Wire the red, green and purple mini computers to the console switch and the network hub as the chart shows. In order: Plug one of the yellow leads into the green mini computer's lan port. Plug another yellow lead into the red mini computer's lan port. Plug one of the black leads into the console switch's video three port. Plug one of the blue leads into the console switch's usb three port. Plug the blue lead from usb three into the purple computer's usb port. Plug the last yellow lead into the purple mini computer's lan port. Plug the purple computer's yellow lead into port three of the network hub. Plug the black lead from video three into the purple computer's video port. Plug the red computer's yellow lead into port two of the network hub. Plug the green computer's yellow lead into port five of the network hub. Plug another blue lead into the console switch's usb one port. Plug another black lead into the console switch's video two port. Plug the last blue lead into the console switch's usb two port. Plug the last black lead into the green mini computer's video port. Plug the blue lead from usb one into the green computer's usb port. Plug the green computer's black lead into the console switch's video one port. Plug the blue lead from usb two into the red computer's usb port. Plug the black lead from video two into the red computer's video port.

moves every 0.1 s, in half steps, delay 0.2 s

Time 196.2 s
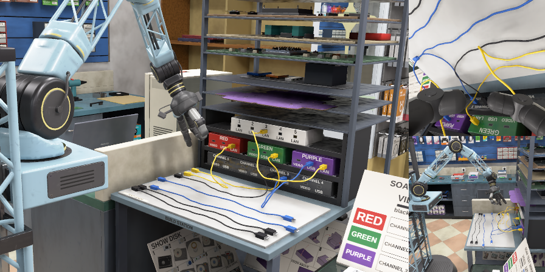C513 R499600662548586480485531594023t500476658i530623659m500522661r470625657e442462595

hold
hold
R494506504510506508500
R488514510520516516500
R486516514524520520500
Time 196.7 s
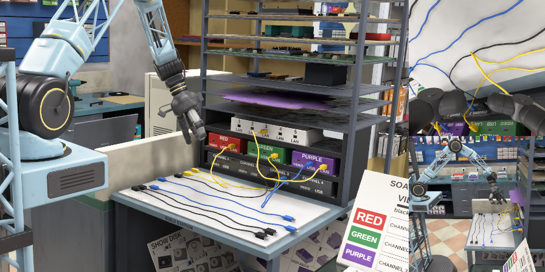C513 R498601663543589483487525596023t500476658i530623659m500522661r470625657e444461593

R485516516526520521500
R485516516526520521500
R486518514526520521500e543498471
R486520514526518523500e547500471
R488520515525518524500
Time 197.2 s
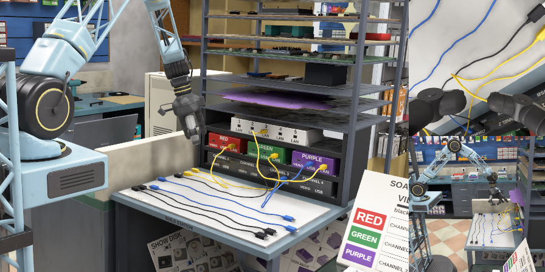C513 R493606667525597497503502600023t500476658i530623659m500522661r470625657e452461588

R487520517525520524500
R487522517525520524500
R488524515523518524500
R491526514522518526500
R490526515522520526500
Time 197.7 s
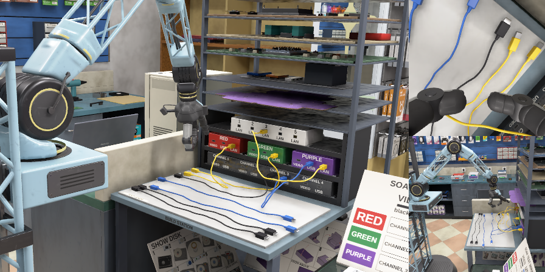C513 R490611672507599515521484596023t500476658i530623659m500522661r470625657e464462582

R492526516522520528500
R490528515522518528500
R490528515522518528500
R491528514519518529500
R490530515518520531500
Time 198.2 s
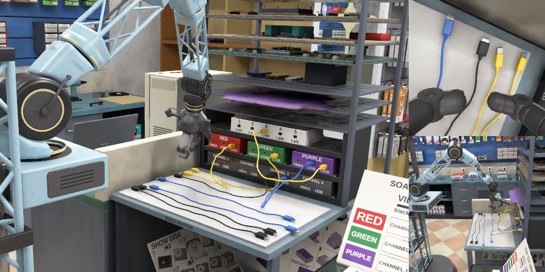C513 R487618677489594533542474587023t500476658i530623659m500522661r470625657e481471574

R492532516516520530500
R490532515516520530500
R490532515515518529500
R491532514513518528500
R493530512511518528500
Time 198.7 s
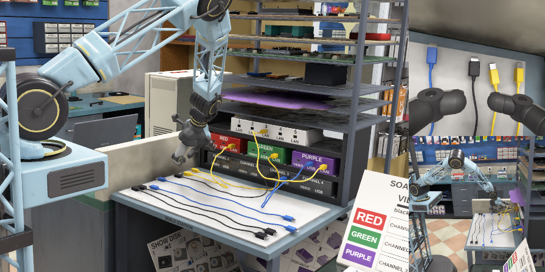C513 R484625681474584548563477574023t500476658i530623659m500522661r470625657e501488565

R491528512510514525500
R491530514507510515500
R490532515503506508500
R491520512
R497508503501500503500
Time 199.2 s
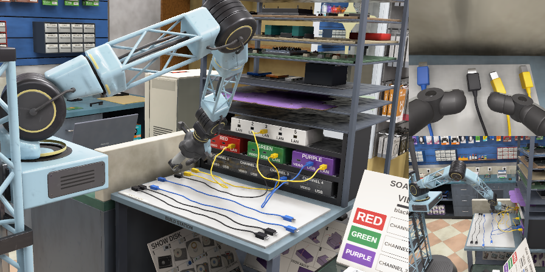C513 R482633685466575557574484565023t500476658i530623659m500522661r470625657e512504560

hold
hold
R500512500500502500500
R505522498500504500500
R508528497500504500500
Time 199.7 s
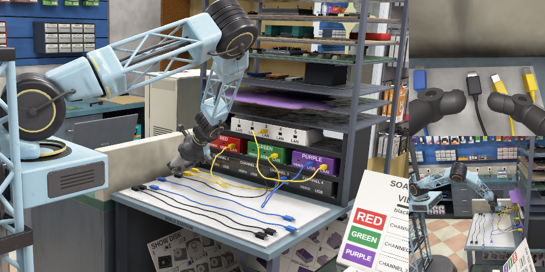C513 R481634686465575557574485565023t500476658i530623659m500522661r470625657e512506560

R507526498501504498500
R499524502
R493520506
R492516510
R492510510
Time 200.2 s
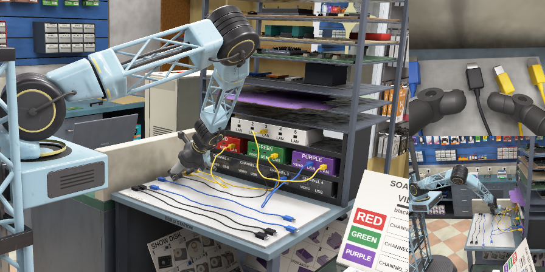C513 R482641686467575558576484563023t500476658i530623659m500522661r470625657e514511562

R492506510
R492506510
Rt500499502
hold
Rt500501502i500502498m500496500
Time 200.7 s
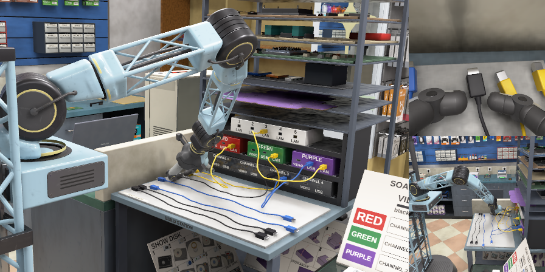C513 R480642688467575558576484563021t500477656i530623659m500522660r470625657e513512564

Rt500503502m500494500
hold
Rt500503502m500494500
Rt500503501m500500499
Rt500499500i500502498m500497498r500499501
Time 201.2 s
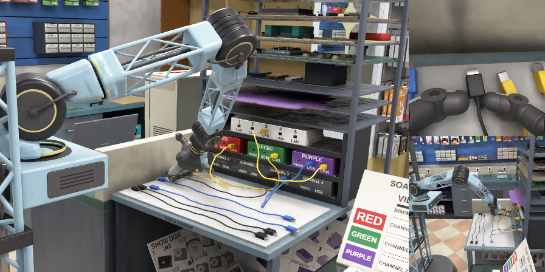C513 R480642688467575558576485563014t500480657i530622660m500517661r470625657e513512564

Ri500499500m500496498r500495504
Rt500499500i500498502m500495498r500494505
Ri500498502r500493506
Ri500499500r500492506
hold
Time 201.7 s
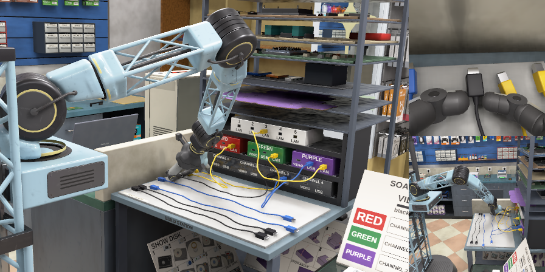C513 R480642688467575558576484563013t500480656i530618663m500516660r470619661e513512564

hold
Ri500494504r500495503
R499504502t500503500m500493497r500496503
R499502502t500506498i500494505m500489494r500493504
R500496500t500508497i500492505m500485492r500492505
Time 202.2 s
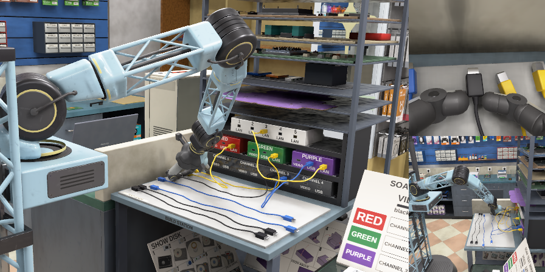C513 R480642688468575558576484563013t500479657i530613666m500516660r470614665e513512564

R498488499t500509496i500492505r500492505
R495472496i500492505m500485492r500492505
R493452491t500509496i500492505m500487493r500492505
R493444491t500506498i500492504m500491496r500492505
R494452493t500505498i500495502m500493497r500491504
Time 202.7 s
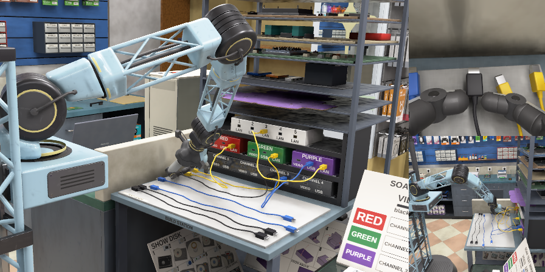C513 R479637687468575558576484563013t500479658i530603673m500515660r470605671e512507563

R488458491499500502500i500497501r500493503
R480454484i500497501r500495502
R473446470496504499500
R466446455494510493500e457412484
R463452445490516492500m500492496e440398488
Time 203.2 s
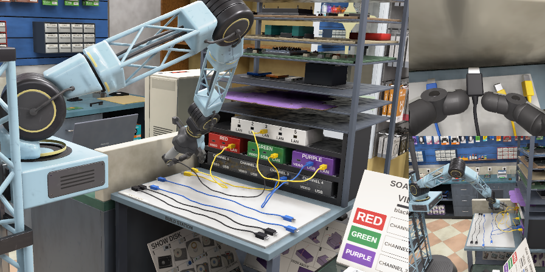C513 R476625684468575558576484563013t500479658i530596676m500515661r470595676e509498559

R477458438490522492500t500506497m500490495e428394492
R493462435491526490500t500507496m500488493e416392496
R512464436491528490500t500508496m500487493
R531464437493532491500t500509496m500485492
R548466441495534492500t500509495m500485491
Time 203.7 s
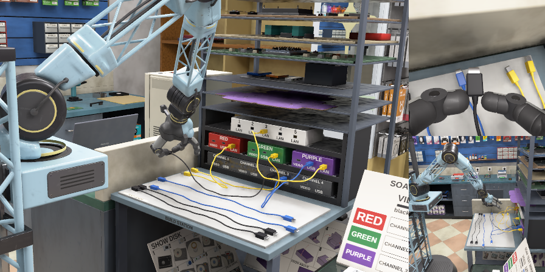C513 R472613667486581557587482547012t500479658i530595676m500515661r470595676e489468556

R559466446497534492500
R568466451498534495500e440446484
R575468454500534496500
R581470456501534496500
R586472460504536495500
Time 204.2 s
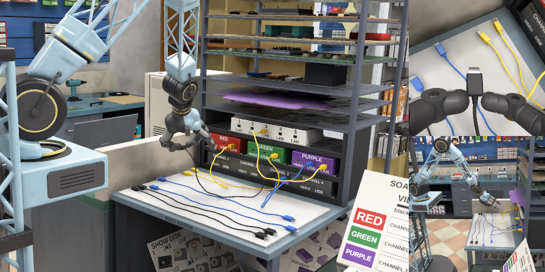C513 R487605653508582556596478519012t500479658i530595676m500515661r470595676e474452550

R591472464504536495500
R590474466503534497500
R594478467505534498500
R598480469507536498500
R598484469507536498500
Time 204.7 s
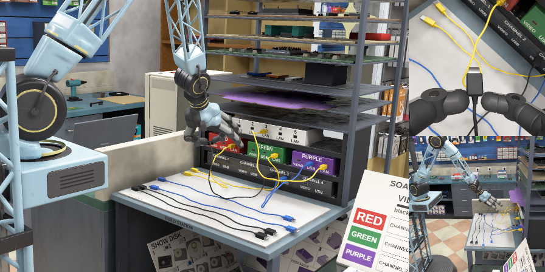C513 R511598644527580554596476487012t500479658i530595676m500515661r470595676e469447546

R595486470507534498500
R593492469507534498500
R591498468509534499500
R587504469511534500500
R583512467511534500500
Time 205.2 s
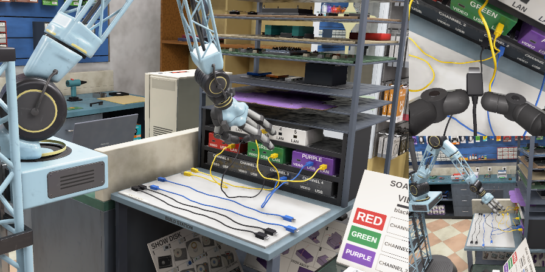C513 R536595636543576549588479457012t500479658i530595676m500515661r470595676e471448545

R576524465511534500500
R565534465513532501500
R550542474513528499500
R538544489513522499500t500509495m500486492
R541542522507514498500
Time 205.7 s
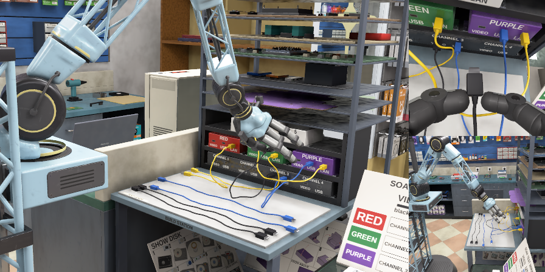C513 R555601627555572543572486432012t500479658i530595676m500515661r470595676e481456545

R551536552t500508496m500487493
R554532566t500509495m500486492
R549528562m500485491
R543522551t500510495m500484491
R535518543
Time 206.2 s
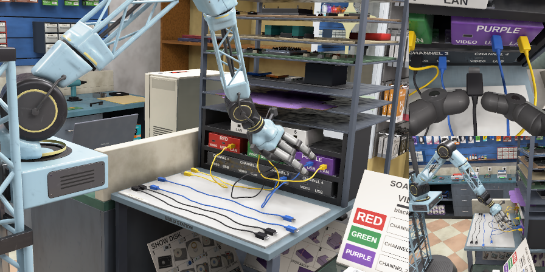C513 R568611638558571541567488427012t500479658i530595676m500515661r470595676e490468555

R527514536
R522512528
R513506516t500508496m500487494r500499501
Rt500507497i500499500m500490495
Rt500508496m500488494
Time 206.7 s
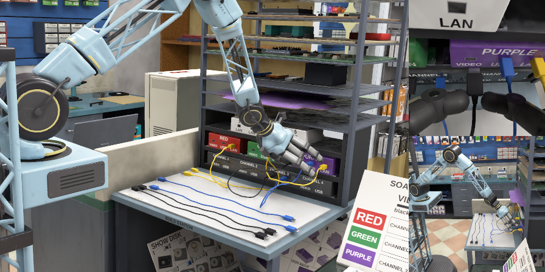C513 R575615647558570541567488427012t500479658i530595676m500515661r470595676e492474562

Rt500509496m500487493r500499500
R499500502t500510495i500501500m500485492
Rt500511494m500484490
hold
hold
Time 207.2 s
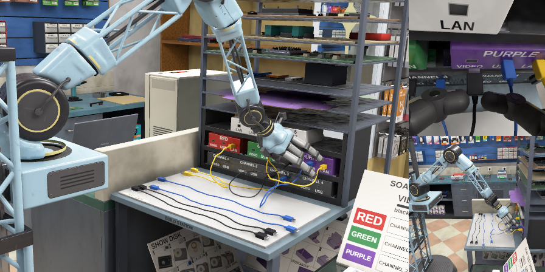C513 R575615647558570541567488427012t500480659i530595676m500515661r470594676e492474562

hold
R501500503504498506500
R505500504507498509500
R507500503506498511500
R504500506506498511500
R503500508505498508500t500508496i500499500m500488493
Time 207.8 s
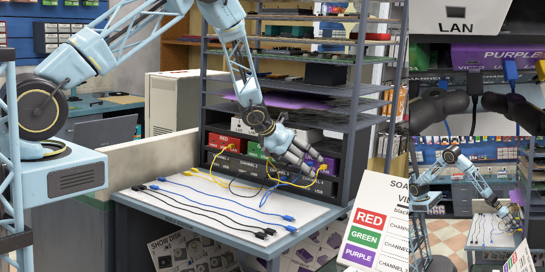C513 R575615647554572544568494427012t500480659i530595676m500515661r470595676e494475559

R505500504t500506497m500491495
R505500504
R504500506
R504500506
R505500504i500501500m500490495
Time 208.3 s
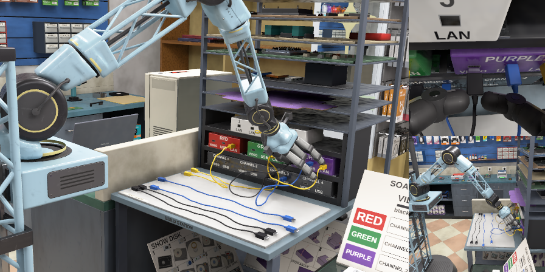C513 R576615649551573546569498427012t500480659i530594676m500515661r470595676e496476557

Rt500508496m500488494
R503500503m500487493
Rt500509495m500485492
Rt500510495m500484491
Rt500511494m500483490
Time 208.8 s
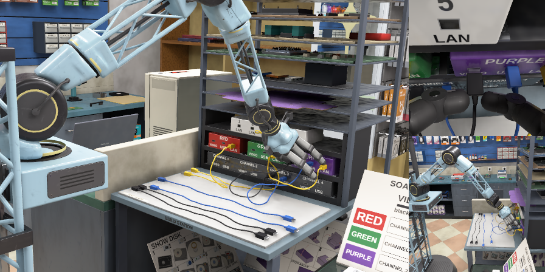C513 R576615649551573546569498427012t500480659i530595676m500515661r470595676e496477558

hold
hold
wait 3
R504500506501500498500t500515491i500501499m500477485r500502499
R505500508504500495500t500518489m500472481r500501500
R507500509507500492500
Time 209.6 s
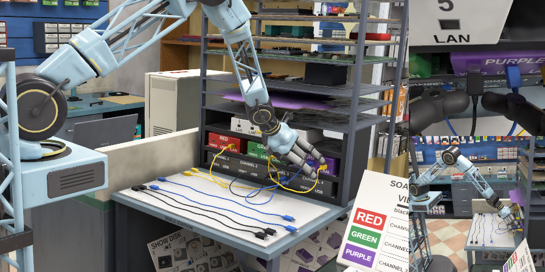C513 R577615649551573546569498427012t500480659i530595676m500515661r470595676e496477558

R512500509508498490500i500500501r500499501
R513500511511498489500i500499501
R514498514511498489500
R514500514507498492500
R512498513507498494500
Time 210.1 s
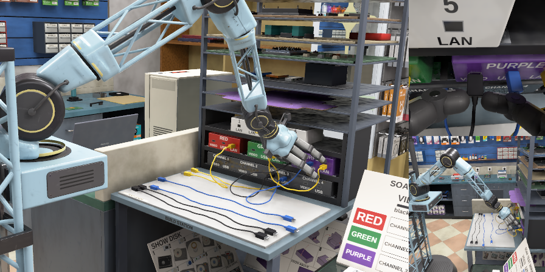C513 R578615651556565551569498428012t500480658i530595676m500515661r470596676e503482550

R513500516503500497500
R514500518
R514500518
hold
hold
